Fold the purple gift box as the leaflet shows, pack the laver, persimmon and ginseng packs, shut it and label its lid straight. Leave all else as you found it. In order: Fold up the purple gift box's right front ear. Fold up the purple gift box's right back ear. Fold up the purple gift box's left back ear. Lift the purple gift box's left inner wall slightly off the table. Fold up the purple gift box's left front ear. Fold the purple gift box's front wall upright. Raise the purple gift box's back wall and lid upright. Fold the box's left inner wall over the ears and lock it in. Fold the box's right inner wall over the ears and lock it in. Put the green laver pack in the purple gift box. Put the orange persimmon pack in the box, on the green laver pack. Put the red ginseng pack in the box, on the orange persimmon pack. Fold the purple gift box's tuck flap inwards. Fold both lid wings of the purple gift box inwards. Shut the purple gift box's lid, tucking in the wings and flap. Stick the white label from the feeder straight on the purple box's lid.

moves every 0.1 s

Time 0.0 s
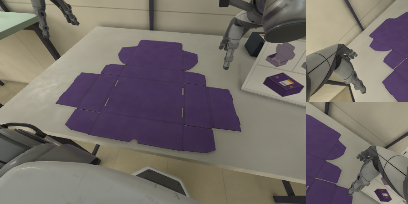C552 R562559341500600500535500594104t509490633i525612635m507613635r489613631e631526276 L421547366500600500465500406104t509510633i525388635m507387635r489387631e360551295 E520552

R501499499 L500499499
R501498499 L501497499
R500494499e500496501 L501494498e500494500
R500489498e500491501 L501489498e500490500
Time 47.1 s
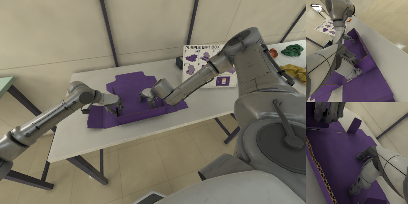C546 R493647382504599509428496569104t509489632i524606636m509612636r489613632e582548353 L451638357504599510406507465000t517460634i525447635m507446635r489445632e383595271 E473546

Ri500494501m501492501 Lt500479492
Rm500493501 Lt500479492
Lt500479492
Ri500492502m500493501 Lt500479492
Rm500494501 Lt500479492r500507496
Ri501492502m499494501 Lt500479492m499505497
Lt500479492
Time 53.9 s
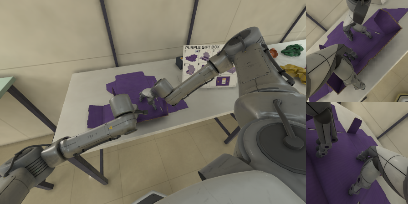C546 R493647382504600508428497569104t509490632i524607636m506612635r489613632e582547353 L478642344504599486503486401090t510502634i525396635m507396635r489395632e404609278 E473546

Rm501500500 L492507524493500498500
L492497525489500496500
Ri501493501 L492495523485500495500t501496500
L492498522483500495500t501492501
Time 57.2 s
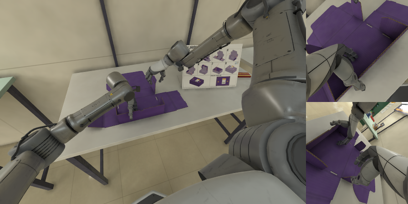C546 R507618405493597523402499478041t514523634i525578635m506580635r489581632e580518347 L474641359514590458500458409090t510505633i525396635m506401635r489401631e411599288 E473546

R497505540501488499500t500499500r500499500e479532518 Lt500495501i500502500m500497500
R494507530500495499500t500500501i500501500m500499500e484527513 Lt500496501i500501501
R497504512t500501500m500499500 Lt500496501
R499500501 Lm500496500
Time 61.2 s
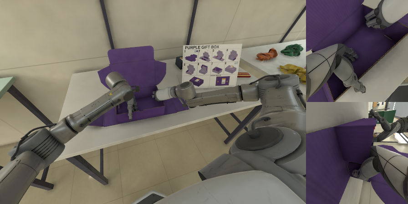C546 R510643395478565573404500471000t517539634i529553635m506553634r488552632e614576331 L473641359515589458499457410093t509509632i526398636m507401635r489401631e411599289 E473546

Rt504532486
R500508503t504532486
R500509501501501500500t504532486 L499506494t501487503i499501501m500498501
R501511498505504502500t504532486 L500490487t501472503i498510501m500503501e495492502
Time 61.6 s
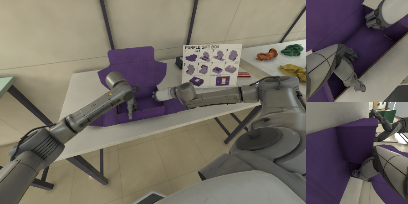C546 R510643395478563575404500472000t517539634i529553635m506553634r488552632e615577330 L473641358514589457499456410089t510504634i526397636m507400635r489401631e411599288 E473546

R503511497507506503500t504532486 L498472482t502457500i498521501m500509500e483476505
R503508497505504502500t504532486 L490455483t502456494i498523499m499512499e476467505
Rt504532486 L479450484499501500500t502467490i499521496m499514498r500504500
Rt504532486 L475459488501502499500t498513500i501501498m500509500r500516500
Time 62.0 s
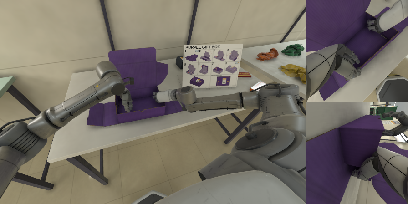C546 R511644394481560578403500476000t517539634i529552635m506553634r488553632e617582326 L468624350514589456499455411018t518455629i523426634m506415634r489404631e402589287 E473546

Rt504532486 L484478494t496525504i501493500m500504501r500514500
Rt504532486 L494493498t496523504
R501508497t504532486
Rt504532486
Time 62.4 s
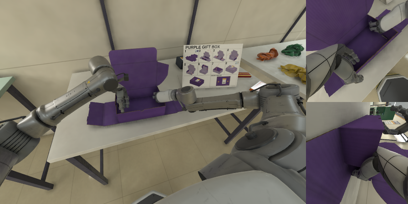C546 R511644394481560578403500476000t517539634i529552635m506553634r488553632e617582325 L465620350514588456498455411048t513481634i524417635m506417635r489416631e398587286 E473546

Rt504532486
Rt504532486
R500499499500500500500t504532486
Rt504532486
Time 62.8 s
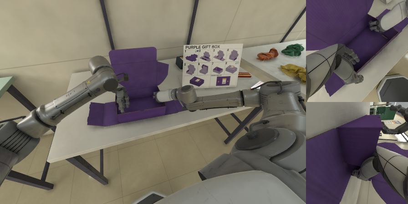C546 R512644393481561577403500476000t517539634i529552635m506553634r488553632e617580326 L465620350514588455498455411048t513482634i524417635m506417635r489416631e398587286 E473546

Rt504532486
Rt504532486
Rt504532486
R498506497502500501500t504532486 L495496498501500500500
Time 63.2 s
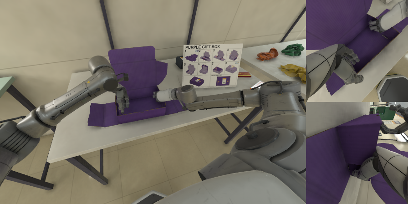C546 R511643394481561577403500476000t517539634i529552635m506553634r488554633e617580326 L465620349514588455498455411048t513482634i524417635m506417635r489416631e398587286 E473546

R498510495504500502500t504532486 L488489496502501499500
R499512495505501502500t504532486 L477489496507505497500
Rt504532486 L466497499517510494500
Rt504532486 L458505502524515492500
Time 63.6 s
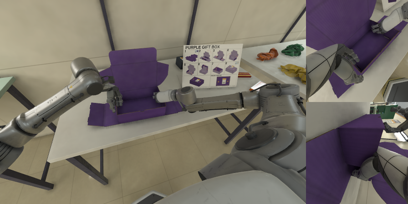C546 R512644393482560578403500478000t517539634i529552635m506553634r488553632e617582326 L454618350516594470486472405048t513482634i524417635m506417635r489416631e389589279 E473546

R497510496504499501500t504532486 L456509503526516491500
Rt504532486 L456510504527516490500
Rt504532486 L456511504527517490500
Rt504532486 L455512504527517490500
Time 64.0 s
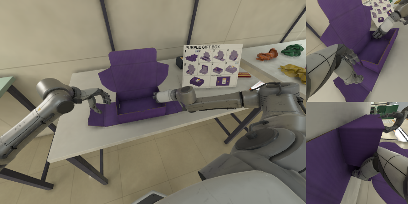C546 R512644394482561578403501477000t517539634i529552635m506553634r488553632e617581326 L436622353526597502461513409048t513482634i524417635m506417635r489416631e375600257 E473546

Rt504532486 L455512505527517490500
Rt504532486 L454512505527516490500
Rt504532486 L454513506526515491500
Rt504532486 L453513507526515491500e509519491
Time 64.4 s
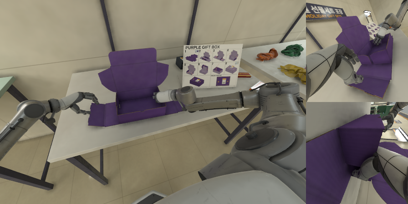C546 R512644394482561578403501477000t517539634i529552635m506553634r488553632e617581327 L420626356540587527447547429048t513482634i524417635m506417635r489416631e369605241 E473546

Rt504532486 L454513507527516491500
Rt504532486 L467509505522513492500
Rt504532486 L486503502511507496500
Rt504532486
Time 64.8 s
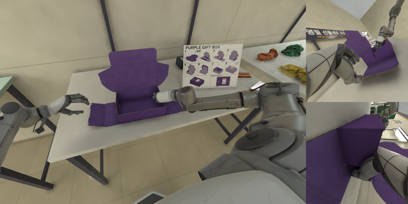C546 R512644393483561578403501477000t517539634i529552635m506553634r488553632e618581326 L406630359555571543443570457048t513482634i524417635m506417635r489416631e376613243 E473546

Rt504532486 L502499500
Rt504532486
Rt504532486
R499509497t504532486 L503510500
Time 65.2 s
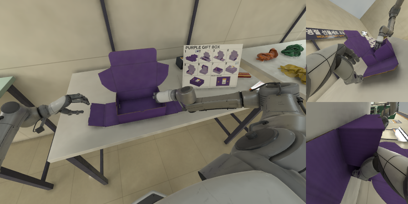C546 R512644394483561578403501477000t517539634i529552635m506553634r488553632e617581326 L406630359555572543443570456048t513482634i524417635m506417635r489416631e376613244 E473546

Rt504532486 L506528501
Rt504532486 L507533501
Rt504532486 L504523500
Rt504532486 L504511501
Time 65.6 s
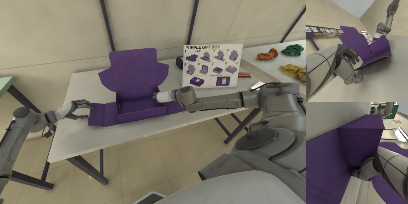C546 R512644394482561578403501477000t517539634i529552635m506553634r488553632e617581326 L408641359555572542443570456048t513482634i524417635m506417635r489416631e380617245 E473546

Rt504532486 L508504502
Rt504532486 L515501503
Rt504532486 L520499504
Rt504532486 L521492505e501500503
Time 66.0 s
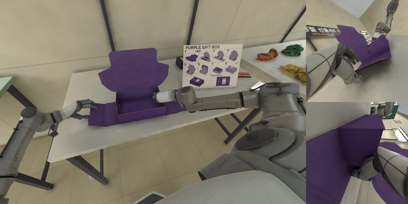C546 R512644394482560578403501477000t517539634i529552635m506553634r488553632e617581326 L413642361555572542443569456048t513482634i524417635m506417635r489416631e382619245 E473546

Rt504532486 L518479504e496495502
Rt504532486 L516468504e493491502
Rt504532486 L518462504e493490504
Rt504532486 L522462505t500499500e494489506
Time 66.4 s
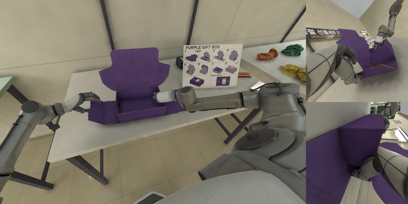C546 R512644394482560578403501477000t517539634i529553635m506553634r488552632e617581326 L422628363555572542443569456050t513483634i524417635m506417635r489416631e380615246 E473546

Rt504532486 L526464506e496489509
Rt504532486 L531468507e499491512
R498509497t504532486 L535473508t500497500e502493514
Rt504532486 L538478509e505494516
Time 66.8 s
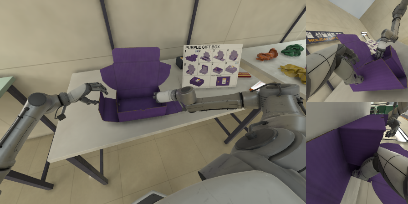C546 R512644394482560578403501477000t517539634i529553635m506552634r489551631e617582326 L433616366555572542443569456050t513484634i524417635m506417635r489416631e378611250 E473546

Rt504532485 L541484509t501496500e508496517
Rt504532486 L543491509
Rt504532486 L543499510t501496500
Rt504532486 L530502507
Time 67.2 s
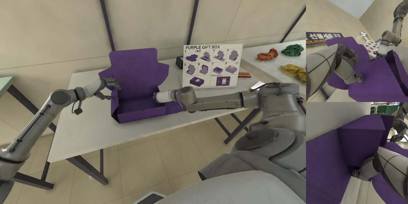C546 R512644393483560578403501477000t517539634i529552635m506553634r488552632e617581326 L453612370555572542443569456047t514480634i524417635m506417635r489416631e383610258 E473546

Rt504532486 L508499502
Rt504532486 L482492496
Rt504532486 L461485490t500501500
Rt504532486 L449485487
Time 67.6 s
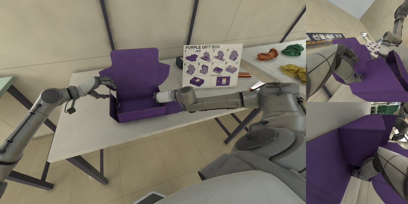C546 R512644393483560578403501477000t517539634i529553635m506553634r488552632e617581326 L443608368555572543443569456046t514480634i524417635m506417635r489416631e380608256 E473546

Rt504532486 L445491486t500501499
Rt504532486 L444501486t500501500
Rt504532486 L444510486500500499500t500501500e489499482
Rt504532486 L447520485502499497500e495508480
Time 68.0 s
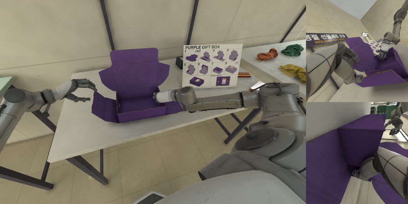C546 R512644393482560578403501477000t517539634i529552635m506553634r488552632e617581326 L422608363555572543443570456047t513481634i524417635m506417635r489416631e374607247 E473546

Rt504532486 L451531484505498493500e505520479
Rt504532486 L464529487505497493500
Rt504532486 L483515494503498496500
Rt504532486
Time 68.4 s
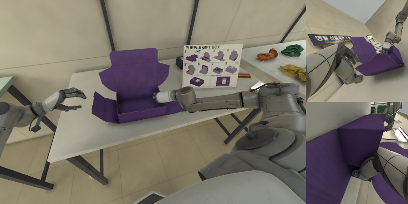C546 R512644394483560578403501477000t517539634i529552635m506553634r488552632e618582326 L407618358559563549451577460048t513481634i524417635m506417635r489416631e376614240 E473546

Rt504532486
Rt504532486
Rt504532486
Rt504532486
Rt504532486 L501500499
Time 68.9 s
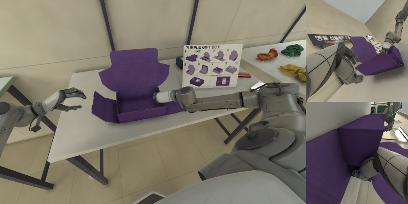C546 R512644394483560578403501477000t517539634i529552635m506553634r488552632e617582326 L407618358559564549451577459048t513481634i524417635m506417635r489416631e376614241 E473546

Rt504532486
Rt504532486
Rt504532486
Rt504532486
Rt504532486 L502503501
Rt504532486 L509520504
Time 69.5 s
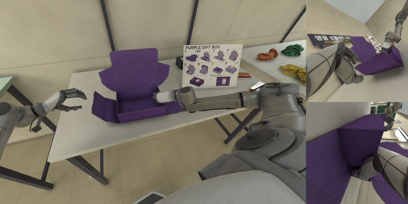C546 R512644394483560578403501477000t517539634i529552635m506553634r488552632e617582326 L408620358559564549451577459048t513481634i524417635m506417635r489416631e376614240 E473546

Rt504532486 L518534506
Rt504532486 L525524508500502500500
Rt504532486 L528502509500503500500
Rt504532486 L530488509500504501500
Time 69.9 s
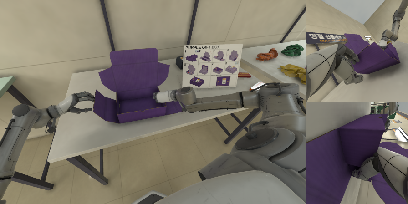C546 R512644393483560578403501477000t517539634i529552635m506553634r488552632e617582326 L418627362561564547450577461048t513481634i524417635m506417635r489416631e382619244 E473546

Rt504532486 L531484509500506501500e502492517
Rt504532486 L531485510498509503500
Rt504532486 L531488511497512505500i501500500
Rt504532486 L531491512498513507500
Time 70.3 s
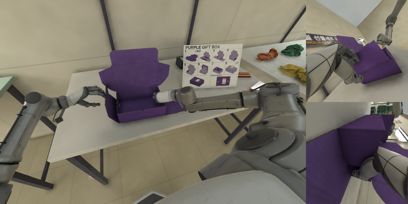C546 R512644394483560578403501477000t517539634i529552635m506553634r488552632e617581326 L430621365563567538442574466047t513481634i525417635m506417635r489416631e383613254 E473546

Rt504532486 L529494512499513509500
Rt504532486 L525496510501512512500
Rt504532486 L521499508503510515500
Rt504532486 L519501507504509516500i500499501
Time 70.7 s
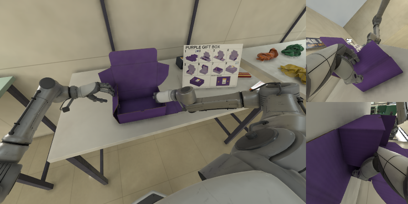C546 R512644393483560578403501478000t517539634i529552635m506553634r488553632e617581326 L441620369555579528423561480047t513481634i525418635m506417635r489416631e387605266 E473546

Rt504532486 L519502507504508516500
Rt504532486 L518504506505504516500
Rt504532486 L517507504506500517500e498490506
Rt504532486 L515509501506498518500
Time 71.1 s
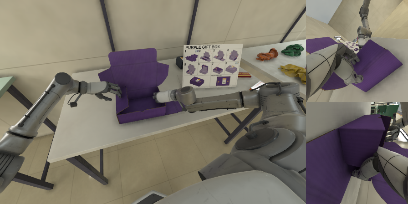C546 R512644393483560578403501478000t517539634i529552635m506553634r488553632e617581326 L448623372536588532410541488048t513481634i525417636m506417635r489416631e388600272 E473546

Rt504532486 L512510500506497518500
Rt504532486 L511512500506496517500i499500499
Rt504532486 L510515500506495516500
Rt504532486 L510518499507495514500
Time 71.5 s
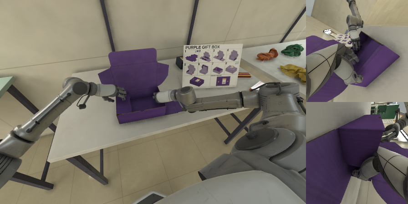C546 R512644393483560578403501478000t517539634i529552635m506553634r488553632e617581326 L451629372512590541403520485048t513481634i524417635m506417635r489416631e386598272 E473546

Rt504532486 L509521499507495513500
Rt504532486 L506523500506495512500i501500500
Rt504532486 L504521500506496511500
Rt504532486 L503513500504497507500
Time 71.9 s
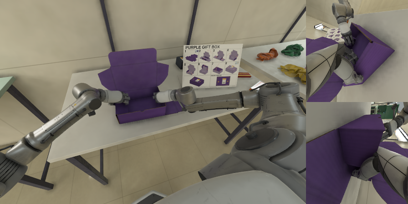C546 R512644393483560578403501478000t517539634i529552635m506553634r488553632e617581326 L453636373496587549402506480048t513481634i525416635m506417635r489416631e388603270 E473546

Rt504532486 Li501501501
Rt504532486 L500501500
Rt504532486
Rt504532486 Li500501500
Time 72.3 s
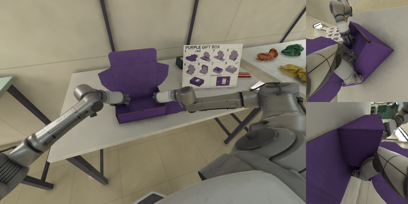C546 R512644393483560578403501478000t517539634i529552635m506553634r488553632e617581326 L453638373493586550402505479049t513482634i525417636m506417635r489416631e389604269 E473546

Rt504532486 Lt500498500i500502500m500502500r500502500
Rt504532486 L498502499501500501500t501495500m500505500r500505500
Rt504532486 L497504499503500502500t500499500
Rt504532486 L496504499503499502500t500501500m500505500r500505500
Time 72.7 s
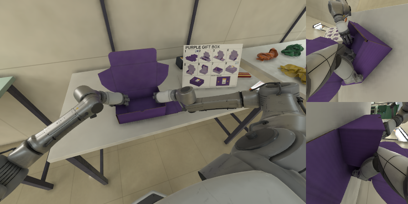C546 R512644393483560578403501478000t517539634i529552635m506553634r488553632e617581326 L452639372492585552402504479044t514479634i525417636m506422635r489421631e389605269 E473546

Rt504532486 L496504500503499503500m500505500r500505500
Rt504532486 L496505500503499503500i499501499m500505500r500505500
Rt504532486 L496505500504499503500t500493499i499505499m500501499r500503500
Rt504532486 L495505500504499503500t501492499i499505499m500501499r500501500
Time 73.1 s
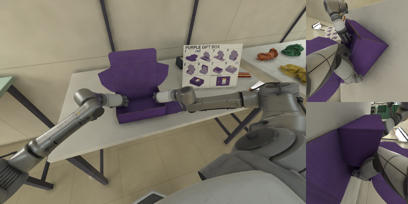C546 R512644393483560578403501478000t517539634i529552635m506553634r488553632e617581326 L450640373488582556403501478040t514477634i525419635m506424635r489426631e388607267 E473546

Rt504532486 L495505500503499502500t500493499i500505499
Rt504532486 L496505499503499502500t500495500i500505500m500502500r500501500
Rt504532486 L495505499503499502500t500496500i500506500m500503500
Rt504532486 L496504500502500500500t500496500
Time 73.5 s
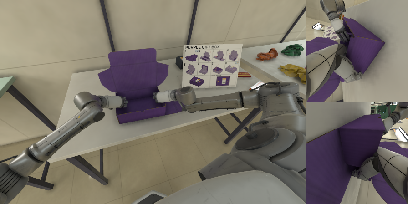C546 R512644394483560578403501478000t517539634i529552635m506553634r488553632e617581327 L449641373486579559403500477033t515471633i525420635m506424635r489427631e388610264 E473546

Rt504532486 L496503500501500498500t500496499i499506499m500504499
Rt504532486 L496502500501499497500t499496499i499507499
Rt504532486 L496501501501499496500t499496499
Rt504532486 L496501501501500496500t499496499i500507499m500504499
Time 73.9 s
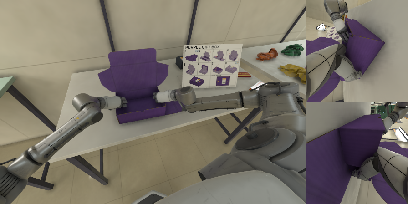C546 R511644394483560578403501478000t517539634i529552635m506553634r488553632e617581327 L449642373490579561403506477027t516466632i525421635m506425635r489427631e388611263 E473546

Rt504532486 L496501500501500496500t500493498i499511498m500507499r500502500
Rt504532486 L496500500501499496500t500493498i499511498m500508499r500504500
Rt504532486 L496500500501499496500t500493498i499512498m500509499
Rt504532486 L496500500501500496500t500492498i499512498m500509498r500503499
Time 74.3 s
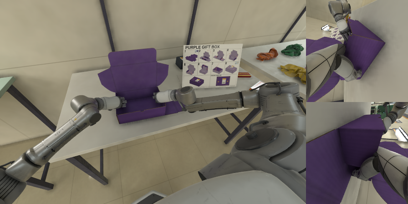C546 R511644393483560578403501478000t517539634i529552635m506553634r488553632e617581327 L449642373495578562403512477022t517463632i525424635m506426636r489429632e387612261 E473546

Rt504532486 L496500500501500497500t500490497i499512497m500509497r500504499
Rt504532486 Lt500488497i499513497m500510497
Rt504532486 Lt500488496m499511497
Rt504532486 Lt500487496i499513497r500504499
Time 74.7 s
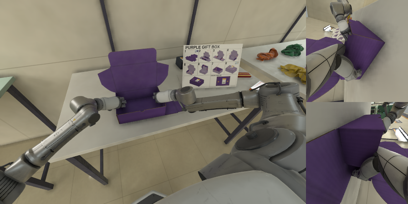C546 R512644393483560578403501478000t517539634i529552635m506553634r488553632e617581327 L448642373496578563404514477019t517462632i525426635m507427636r489429632e387612260 E473546

Rt504532486 Lt500486495i499514496m499512496
Rt504532486 Lt500485494i498514496r500505499
Rt504532486 Lt501483494i498515496m500512496
Rt504532486 Lt501483494m500512496
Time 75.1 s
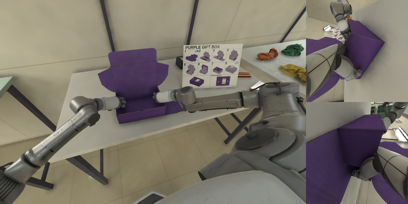C546 R512644393483560578403501478000t517539634i529552635m506553634r488553632e617581326 L448642373496578563404514477016t517461631i525428635m507429636r489430632e387612260 E473546

Rt504532486 Lt501482493i499515496m500513496r500506498
Rt504532486 Lt501480492i498515495m499513495
Rt504532486 L498499500500499499500t501479492i498516495m499513495
Rt504532486 L498499500501499497500t501478491m499514495
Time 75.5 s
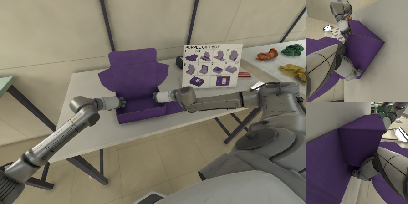C546 R512644393483560578403501478000t517539634i529552635m506553634r488553632e617581326 L448642373497578563404514477013t517460632i525430635m507430636r489431631e387612260 E473546

Rt504532486 L498499500501500496500t501477490i498517495
Rt504532486 L498499500501500495500t502476490m499515494r500506498
Rt504532486 L498498500501499495500t502475489i498517494m499516493
Rt504532486 L498498500502499494500t502474488i498518494
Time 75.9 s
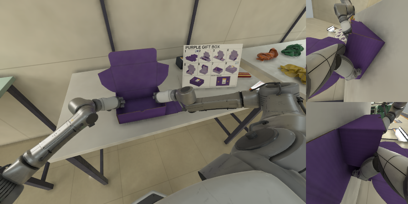C546 R512644393483560578403501478000t517539634i529552635m506553634r488553632e617581326 L448642373501577564405520477012t517459632i525431635m507431636r489430632e386613259 E473546

Rt504532486 L498499500502499494500t502473488r500507498
Rt504532486 Lt502472487m498517493
Rt504532486 L498499500501500497500t502471486i497518493r500508497
Rt504532486 Lt502471486m499517492r500509497
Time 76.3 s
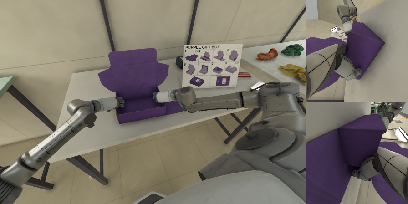C546 R512644393483560578403501478000t517539634i529552635m506553634r488553632e617581326 L448642372505576565406525478010t517459631i526432635m506431637r489430632e385613257 E473546

Rt504532486 Lt502470485i497519493
Rt504532486 Lt502470486m499517492
Rt504532486 Lt502471486i497518493
Rt504532486 Lt502471486m499517492r500509497
Rt504531486 L500499500501499500500t502474487i497516493
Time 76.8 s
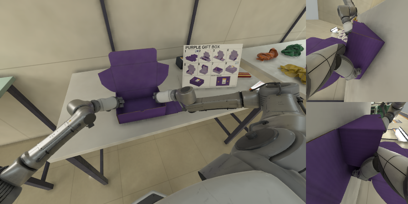C546 R512644393483560578403501478000t517539634i529552635m506553634r488553632e617581326 L448642373505576565406525478009t517458631i525433635m507432636r489430632e385613257 E473546

R499507498502499502500t503530487i493488494 L501501500502498507500t501477490i498514495m499515493
R500504498501499502500t503529487m500494497 L502504499503498514500t501479491i498512495r500508497
R500503498500499502500t503529488 L503505499504498517500t500482493i498511496m499513494
R501501498t503528488 L503506499504498516500t500483493i498510496r500505498
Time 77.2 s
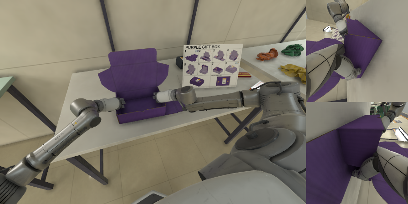C546 R512644393482562577403501477000t517539634i528553635m506553634r488553632e617580326 L448642372491573567403509477008t517458631i525434634m506434635r489434631e388615258 E473546

R500501498500499501500t503528489i494489495 L501508498503499511500t500483493i499508497m500511495
R500501498t503527489 L500509498503500505500t500483493i499507498m499510495r500501500
R500500499500500501500t503527489 L500510499t501483494i499511497m499509497
Rt503527489i496488494 L500512498503500501500t501483494
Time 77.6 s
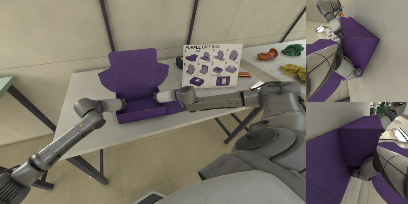C546 R512644393482562577403500477000t517540634i525553635m506554634r488553632e617580326 L448643372483571568403500477005t517458631i524437634m506436635r489435630e389616259 E473546

Rt503526489 L500513498504500501500t501483494m500508497r499501500
R499499500t503526489 L499514499t501482493i499509497m500508497
Rt503526489 L499516498505501501500t501481493
Rt502526489i496489495 L499517498506501501500t501481493r500501500
